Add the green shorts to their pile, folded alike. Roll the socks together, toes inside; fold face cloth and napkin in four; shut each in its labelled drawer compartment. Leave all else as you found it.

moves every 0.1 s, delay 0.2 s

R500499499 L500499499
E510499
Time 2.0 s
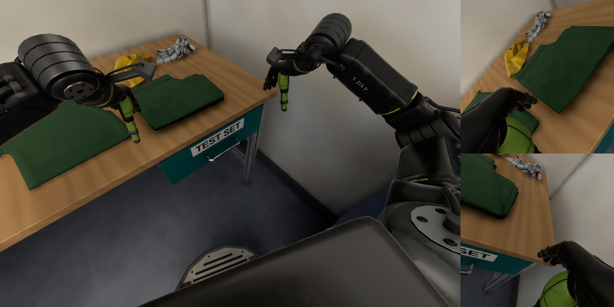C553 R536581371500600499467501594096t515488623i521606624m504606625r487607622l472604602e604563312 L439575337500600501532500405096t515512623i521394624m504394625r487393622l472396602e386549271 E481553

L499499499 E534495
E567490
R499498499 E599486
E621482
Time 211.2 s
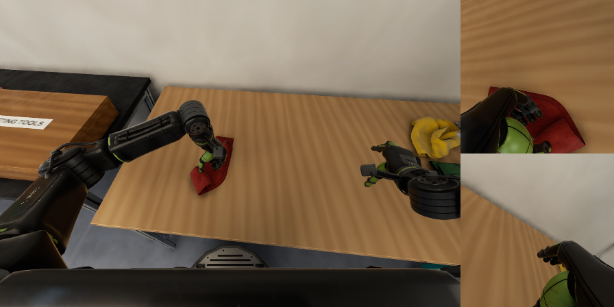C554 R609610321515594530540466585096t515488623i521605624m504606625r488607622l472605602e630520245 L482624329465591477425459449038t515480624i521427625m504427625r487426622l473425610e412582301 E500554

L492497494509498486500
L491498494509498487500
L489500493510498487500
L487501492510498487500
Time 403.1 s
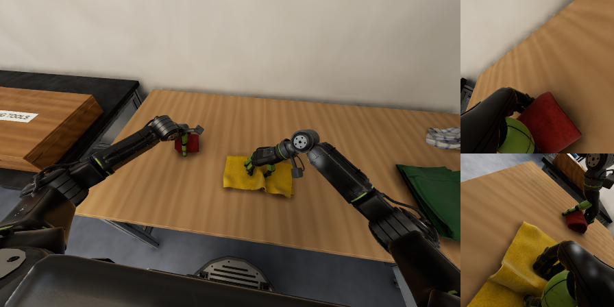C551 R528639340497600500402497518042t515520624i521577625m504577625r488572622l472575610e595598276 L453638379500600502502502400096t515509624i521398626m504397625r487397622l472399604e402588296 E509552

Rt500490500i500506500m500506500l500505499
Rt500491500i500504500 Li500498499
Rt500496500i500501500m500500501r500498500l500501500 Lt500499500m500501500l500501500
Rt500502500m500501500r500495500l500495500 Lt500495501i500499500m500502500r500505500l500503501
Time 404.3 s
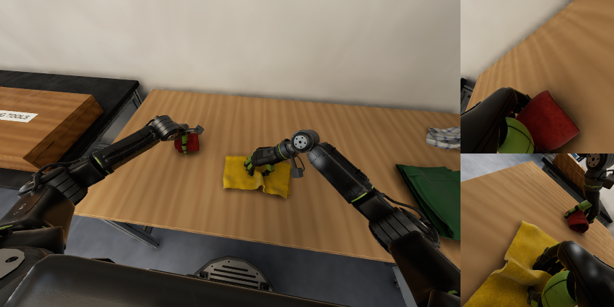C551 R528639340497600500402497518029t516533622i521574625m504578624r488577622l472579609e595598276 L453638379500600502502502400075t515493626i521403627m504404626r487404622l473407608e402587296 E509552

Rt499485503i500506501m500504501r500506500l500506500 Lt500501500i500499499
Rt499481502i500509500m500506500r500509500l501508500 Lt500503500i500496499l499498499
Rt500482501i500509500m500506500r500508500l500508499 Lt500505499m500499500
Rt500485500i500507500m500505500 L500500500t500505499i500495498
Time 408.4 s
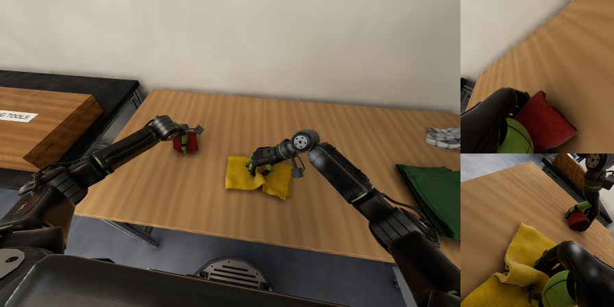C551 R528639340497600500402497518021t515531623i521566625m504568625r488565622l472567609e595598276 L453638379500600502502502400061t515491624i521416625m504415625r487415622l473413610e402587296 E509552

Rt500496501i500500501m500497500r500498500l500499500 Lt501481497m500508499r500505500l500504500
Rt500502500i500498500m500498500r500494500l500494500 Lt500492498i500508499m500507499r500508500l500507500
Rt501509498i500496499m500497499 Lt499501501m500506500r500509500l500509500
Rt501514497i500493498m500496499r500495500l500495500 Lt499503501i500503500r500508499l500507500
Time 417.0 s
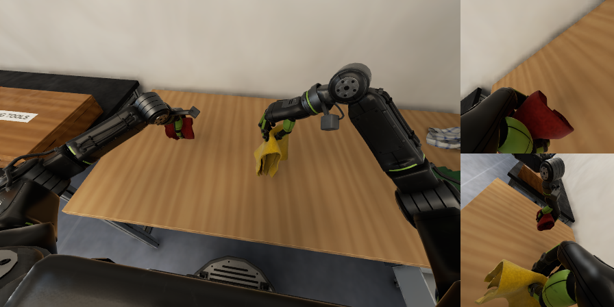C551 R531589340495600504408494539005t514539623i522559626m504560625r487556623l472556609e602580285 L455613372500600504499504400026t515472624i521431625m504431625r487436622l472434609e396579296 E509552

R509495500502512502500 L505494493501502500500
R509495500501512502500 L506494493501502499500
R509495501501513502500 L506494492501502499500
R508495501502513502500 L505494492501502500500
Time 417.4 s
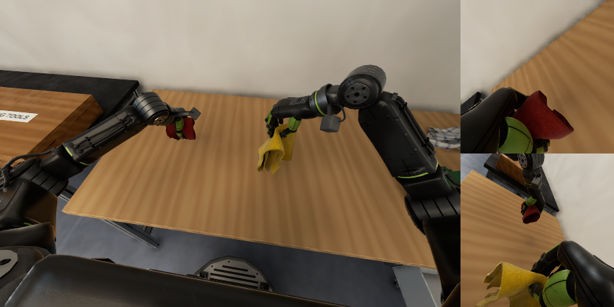C551 R534587341493600507416490553005t514539623i522559626m504560625r487556623l472556609e605581281 L457611370500600505495505400026t515472624i521431625m504431625r487436622l472434609e395579296 E509552

R508495501502512502500 L505495492501502500500
R509496501501512502500 L506495492501503500500
R509496501501512502500 L506495492501503500500e498496500
R509496501501512501500 L506495492501502500500
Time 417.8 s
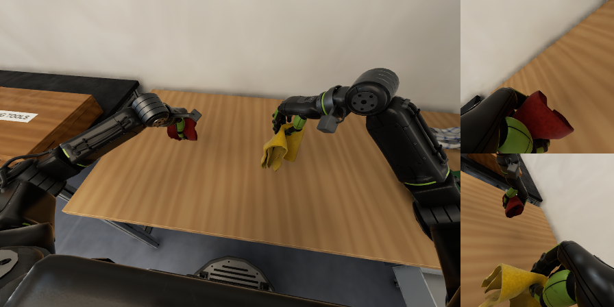C551 R538586342491599510428487568005t513539623i522558625m504560625r487556623l472555609e608581279 L459609367501600507492507401026t515472624i521431625m504431625r487436622l472434609e395579295 E509552

R509497501502512501500 L506495491501502500500
R509498501502512501500 L506496491501502500500
R509498501502513501500t507527488 L505496491501502500500
R508497501502513501500l500499500 L506496491500502500500
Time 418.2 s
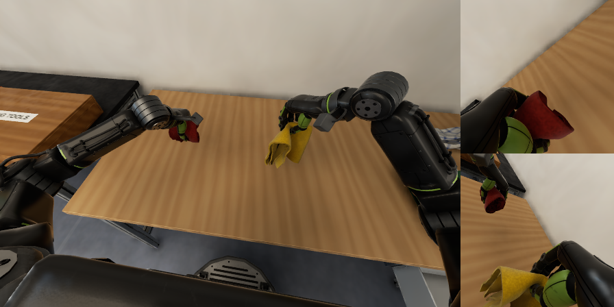C551 R542585343491599514444484581005t512539623i522558625m504561625r487557623l472555609e609582276 L462607363501600508488508401026t515472624i521431625m504431625r487436622l472434609e394578295 E509552

R508498501502512501500 L506496491500502500500
R509498502503512500500i498483493m500489496r500496498 L506496490501502500500
R509498502503512500500 L506497489501503500500
R509498501503512500500 L506497489
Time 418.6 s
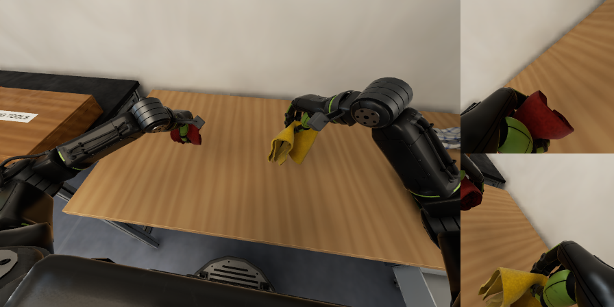C551 R546584344493598518461481590004t511540623i522558625m504561626r487557623l472555609e610583275 L464606360501600509485509402026t515472624i521431625m504431625r487436622l472434609e394578295 E509552

R509499502502513500500t508527487m501489495r501495499e501499500 L506497489501502500500
R509499503502512500500 L507497489501502499500
R509498503503512500500 L506497488500502499500
R508498502503512500500r501492497 L506497488500502500500
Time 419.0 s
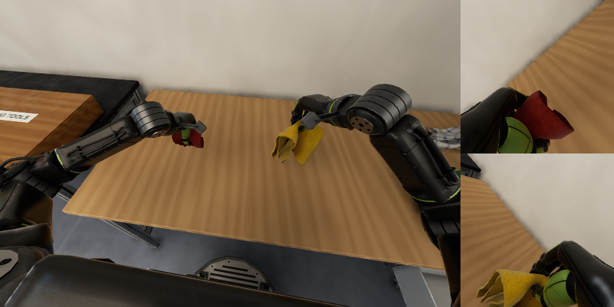C551 R550584346496597523476477594004t510540623i522557625m503561626r486556623l472555609e610583274 L467605356501599510482510402026t515472624i521431625m504431625r487436622l472434609e394578295 E509552

R509498502503513500500 L506497488501502500500
R509498503503513500500 L507497487501502500500
R509499503502512500500r501495498 L507497487501502500500
R509499503502512500500t509528487l500499500 L507497487501503500500
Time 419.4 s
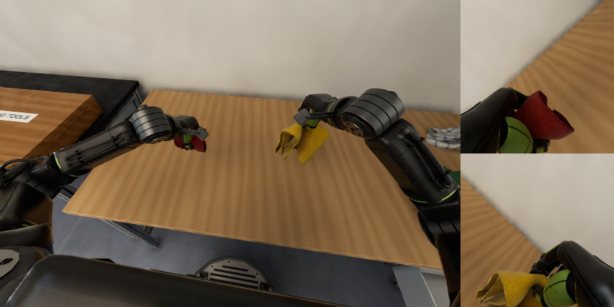C551 R554583348500596527494473596004t509540623i522556625m504561626r487555623l472555609e609584275 L469605351502599511479511403026t515472624i521431625m504431625r487436622l472434609e393579294 E509552

R510498504503512500500 L507497486
R510498504503512500500 L507498486500502500500
R509499503502512500500 L507498486500502500500
R508499503502511500500 L506498487500502500500
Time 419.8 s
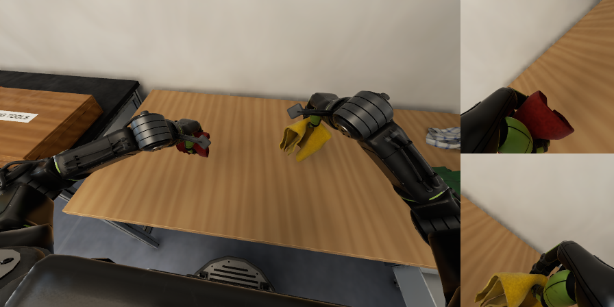C551 R559583350506595530514469594003t509540623i522556625m504561626r486554623l472554609e607585276 L473604345503599513476513404026t515472624i521431625m504431625r487436622l472434609e394580294 E509552

R507499503502510500500 L505498488501502500500
R506499502502508500500 L504499491
R504499501501505500500 L503499493500501500500
hold
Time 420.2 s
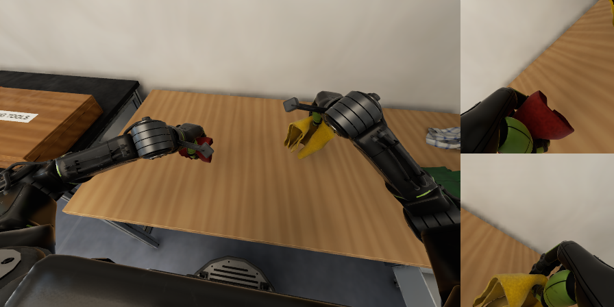C551 R562583352511594532530467589003t508540623i522555625m504561626r486554623l472554609e605585278 L475603340503599513473514405026t515472624i521431625m504431625r487436622l472434609e395581294 E509552

hold
hold
hold
hold
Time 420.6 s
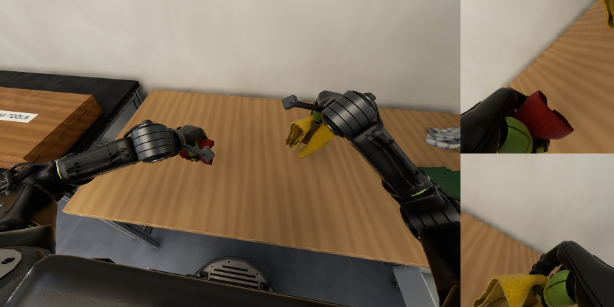C551 R563583353512594532534466588003t508540623i522555625m504561626r486554623l472554609e604585279 L476603339503599513472514405026t515472624i521431625m504431625r487436622l472434609e395581294 E509552

hold
B500500499
B500499497
B501498495
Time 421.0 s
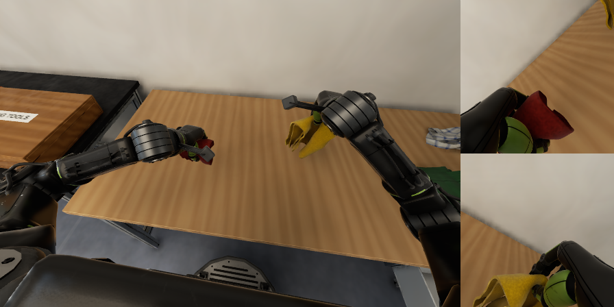C551 R563583353512594532534466588003t508540623i522555625m504561626r486554623l472554609e604585279 L476603339503599513472513405026t515472624i521431625m504431625r487436622l472434609e395581294 E509552

B501496492
B501495490
B502495488
B502495486
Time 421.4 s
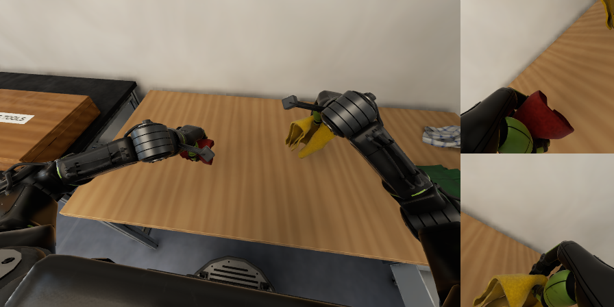C551 R564583353512594532534466588003t508540623i522555625m504561626r486554623l472554609e605585279 L476603339504599513472514405026t515472624i521431625m504431625r487436622l472434609e396581295 E509552

Rm500489495 B502494485
B502493485
B502493484
B502493483
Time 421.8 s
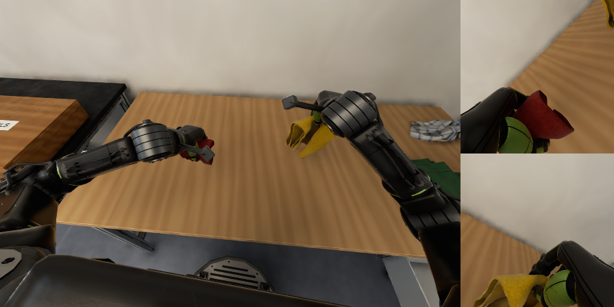C551 R564583353512594532534466588003t508540623i522555625m504561626r486554623l472554609e605585279 L476603339503599513472513405026t515472624i521431625m504431625r487436622l472434609e395581294 E509552

Rr502494497 B502493483
B502494484
B502494486
B501494487
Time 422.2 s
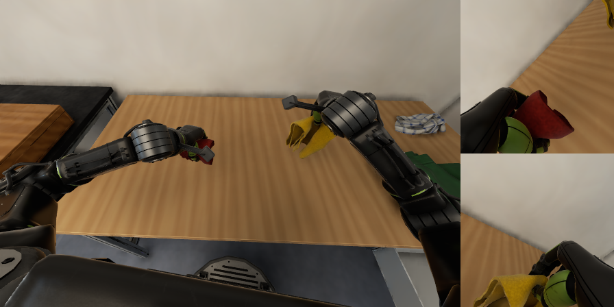C551 R563583353512594532534466588003t507540623i522555625m504560626r487554623l472554609e604585279 L476603339503599513472513405026t515472624i521431625m504431625r487436622l472434609e395581294 E509552

B501495489
B501497491
B501497493
B501498495
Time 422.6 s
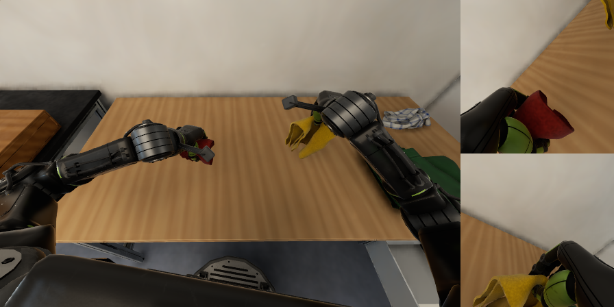C551 R563583353512594532534466588003t507540623i522555625m504560626r487554623l472554609e605585278 L476603339503599513472513405026t515472624i521431625m504431625r487436622l472434609e395581295 E509552

hold
B500500499
B500499497
B501497494
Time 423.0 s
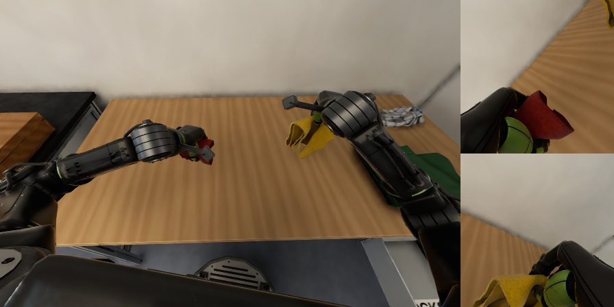C551 R563583353512594532534466588003t507540623i522555625m504560626r487554623l472554609e604585279 L476603339503599513472513405026t515472624i521431625m504431625r487436622l472434609e395581294 E509552

B501496492
B501496490
B502495488
B502494486
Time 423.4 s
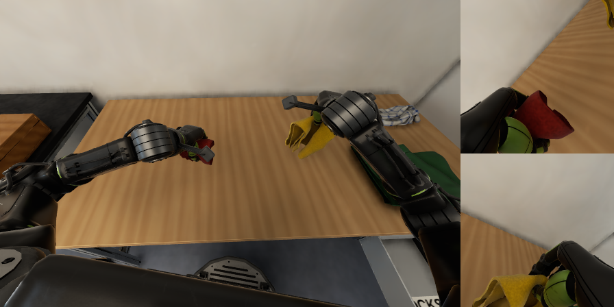C551 R564583353512594532534466588003t507540623i522555625m504560626r487554623l472554609e605585279 L476603339504599513472514405026t515472624i521431625m504431625r487436622l472434609e395581295 E509552

B502494485
B502493484
B502493483
B502493483
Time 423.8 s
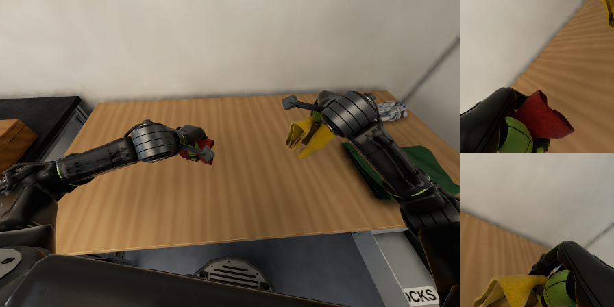C551 R563583353512594532534466588003t507540623i522555625m504560626r487554623l472554609e604585279 L476603339503599513472513405026t515472624i521431625m504431625r487436622l472434609e395581294 E509552

B502494484
B502494485
B501494486
B501495488
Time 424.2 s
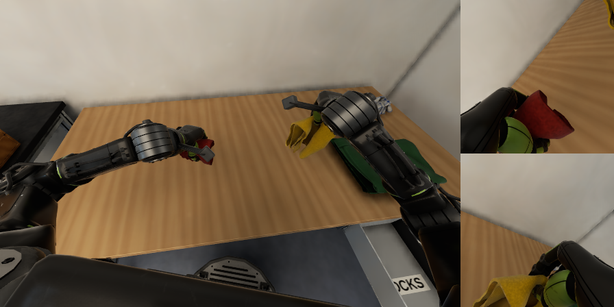C551 R563583353512594532534466588003t507540623i522554625m504560626r487554622l472554609e604585279 L476603339503599513472513405026t515472624i521431625m504431625r487436622l472434609e395581294 E509552

B501496490
B501496492
B501497494
B501499496
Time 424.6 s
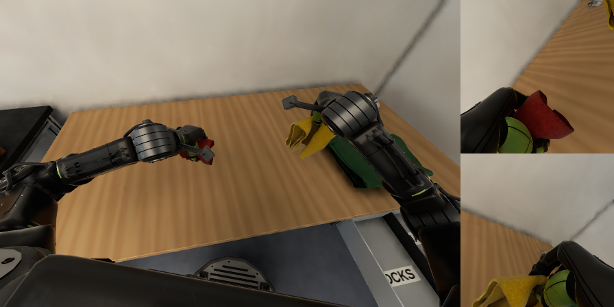C551 R563583353512594532534466588003t507540623i522554625m504560626r487554622l472554609e605585279 L476603339503599513472514405026t515472624i521431625m504431625r487436622l472434609e395581295 E509552

hold
B500499498
B500498496
B501497493
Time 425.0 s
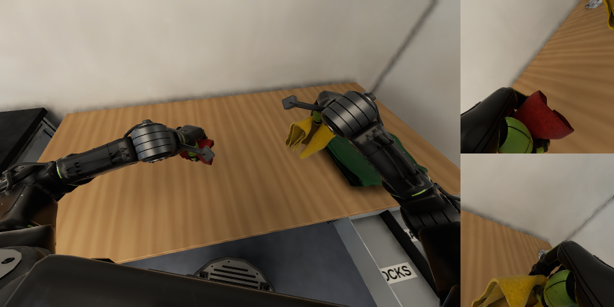C551 R563583353512594532534466588003t507540623i522554624m504560626r487554622l472554609e604585279 L476603339503599513472513405026t515472624i521431625m504431625r487436622l472434609e395581294 E509552

B502496491
B502495489
B501494487
B501494485
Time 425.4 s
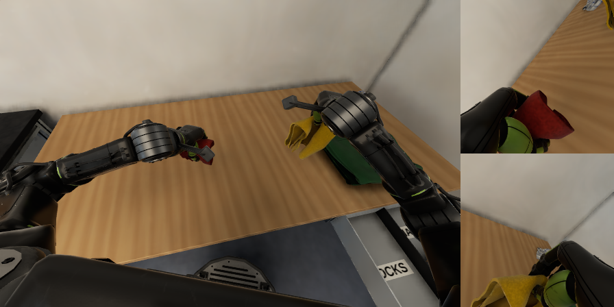C551 R564583353512594532534466588002t507540623i522554624m504560626r487554622l472554609e605585279 L476603339504599513472514405026t515472624i521431625m504431625r487436622l472434609e396581295 E509552

B502494484
B502493484
B502493484
B502493484
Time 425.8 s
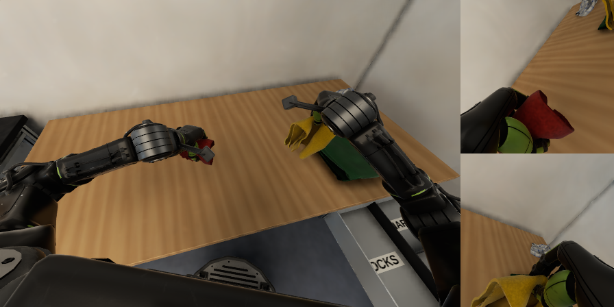C551 R563583353512594532534466588002t507540622i522554624m504560626r487554622l472554609e604585279 L476603339503599513472514405026t515472624i521431625m504431625r487436622l472434609e395581295 E509552

B502494484
B502494485
B502495487
B501495489
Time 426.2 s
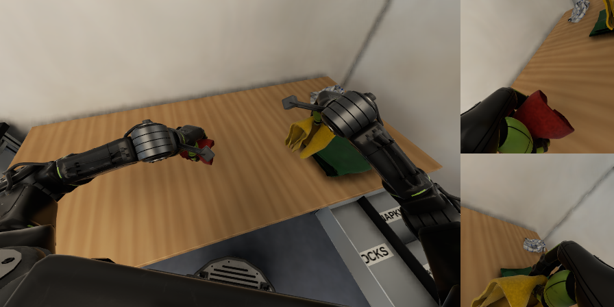C551 R563583353512594532534466588002t507540622i522554624m504560626r487554622l472554609e604585279 L476603339503599513472513405026t515472624i521431625m504431625r487436622l472434609e395581294 E509552

B501496491
B501497493
B501498495
hold
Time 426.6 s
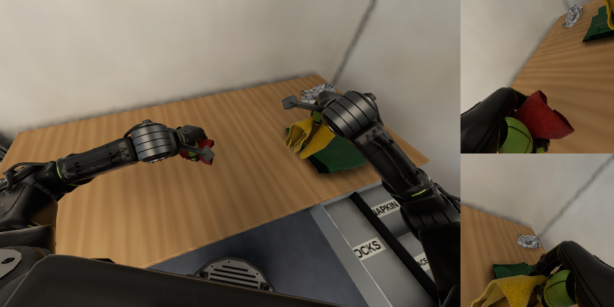C551 R563583353512594532534466588002t507540622i522554624m504560626r487554622l472554609e604585279 L476603339503599513472513405026t515472624i521431625m504431625r487436622l472434609e395581294 E509552

B500500499
B500499497
B501497494
B501496492
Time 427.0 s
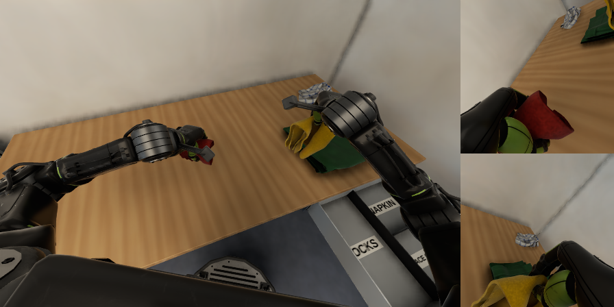C551 R563583353512594532534466588002t507540622i522554624m504560626r487554622l472554609e604585279 L476603339503599513472513405026t515472624i521431625m504431625r487436622l472434609e395581294 E509552

B501496489
B502495487
B502494486
B502494485
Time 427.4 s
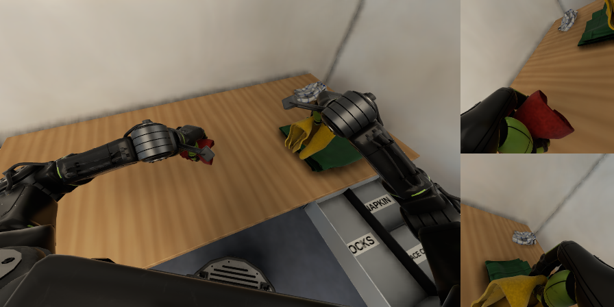C551 R563583353512594532534466588002t507540622i522554624m504560626r487553622l472554609e604585279 L476603339503599513472513405026t515472624i521431625m504431625r487436622l472434609e395581294 E509552

B502493484
B502493484
B502493484
B502493484
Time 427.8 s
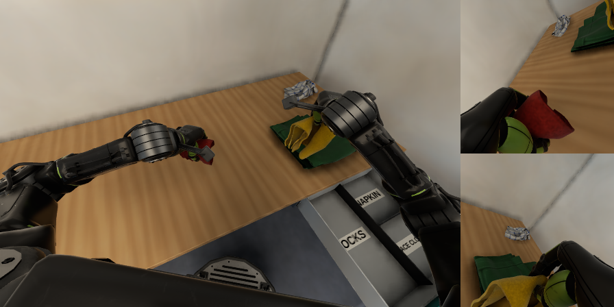C551 R564583353512594532534466588002t506540622i522554624m504560626r487553622l472554609e605585279 L476603339503599513472513405026t515472624i521431625m504431625r487436622l472434609e395581294 E509552

B502494484
B502495486
B501495488
B501495489
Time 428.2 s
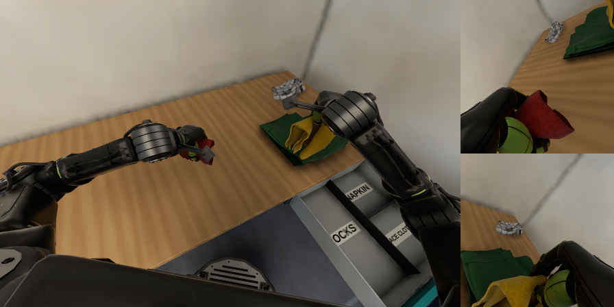C551 R563583353512594532534466588002t506540622i522553624m504560626r487553622l472554609e604585279 L476603339503599513472513405026t515472624i521431625m504431625r487436622l472434609e395581294 E509552

B501496491
B501497494
B500499497
B500500498
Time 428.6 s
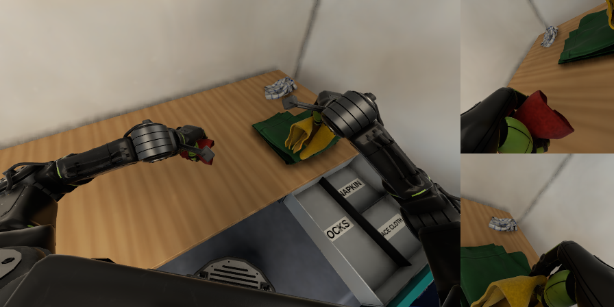C551 R563583353512594532534466588002t506540622i522553624m504560626r487553622l472554609e605585279 L476603339503599513472514405026t515472624i521431625m504431625r487436622l472434609e395581295 E509552

B501498496
B501497492
B501497492
B501498495
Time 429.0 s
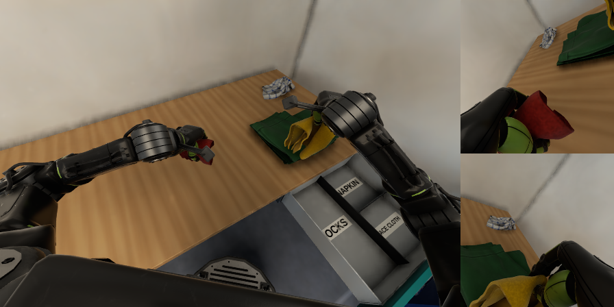C551 R564583353512594532534466588002t506540622i522553624m504560626r487553622l472554609e605585279 L476603339503599513472514405026t515472624i521431625m504431625r487436622l472434609e395581295 E509552

B503498492
B507497482
B513494469
B517492457
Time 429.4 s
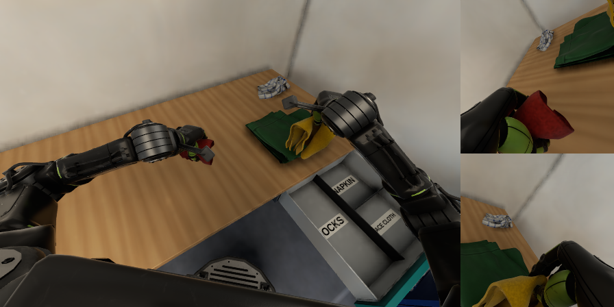C551 R563583353512594532534466588002t506540622i522553624m504560626r488553622l472554609e605585279 L476603339503599513472513405026t515472624i521431625m504431625r487436622l472434609e395581295 E509552

L504499501500500500500 B521490447
L503499500 B524488439
B527486432
B528485428
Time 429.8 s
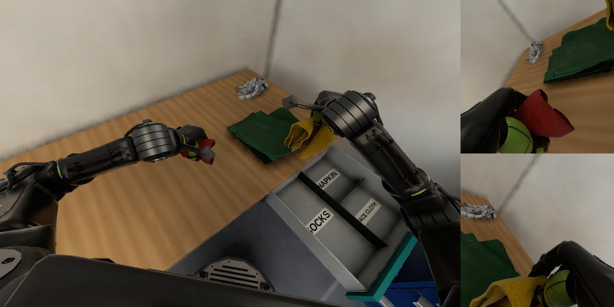C551 R564583353512594532534466588002t506540622i522553624m504560626r488553622l472554609e605585279 L477603339504599513472514405026t515472624i521431625m504431625r487436622l472434609e396581295 E509552

B529484426
B529485425
B529485427
B527486432
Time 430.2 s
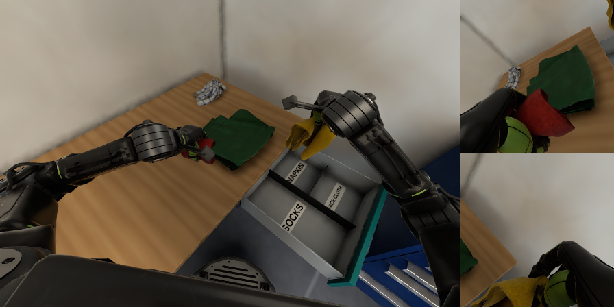C551 R564583353512594532534466588001t505540622i522552624m504560626r488553622l472554609e605585279 L477603339504599513472514405026t515472624i521431625m504431625r487436622l472434609e395581294 E509552

B524487438
B521489446
B518491456
B513494466
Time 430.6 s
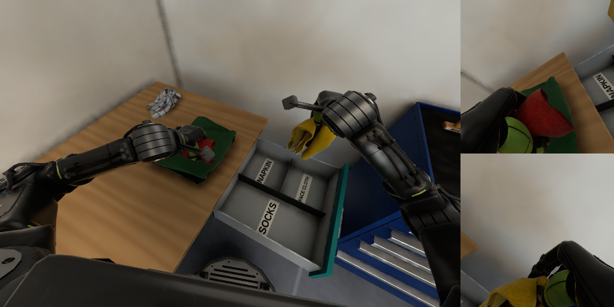C551 R563583352512594532534466588001t505540622i522552624m504560626r488553622l472554609e604585278 L476603338504599513472514405026t515472624i521431625m504431625r487436622l472434609e395581294 E509552

B508496478
B504499491
hold
hold
